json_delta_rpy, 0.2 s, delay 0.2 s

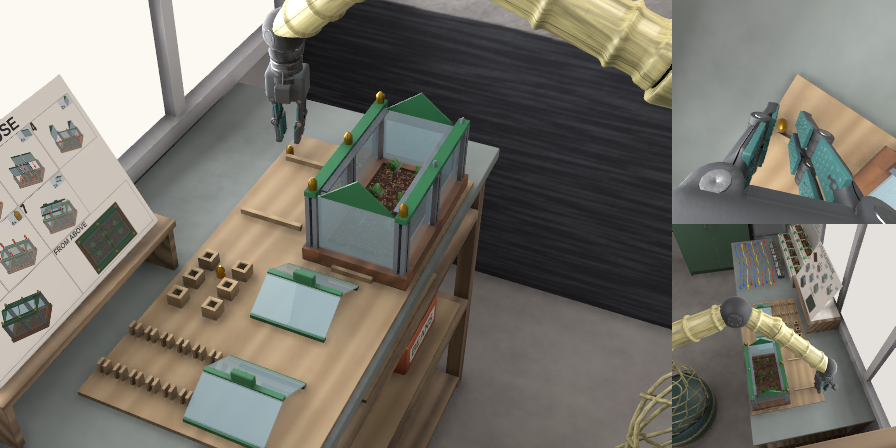R 761 -724 65, 0 0 -100, -98 21 0, 24. Camera 701 896 1188, -2 -76 -65, -100 3 -1

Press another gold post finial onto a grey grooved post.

{"arm": {"position": {"x": 0.3, "y": -0.2, "z": -14.7}, "rotation": {"roll": -0.2, "pitch": 0.2, "yaw": 0.3}}}
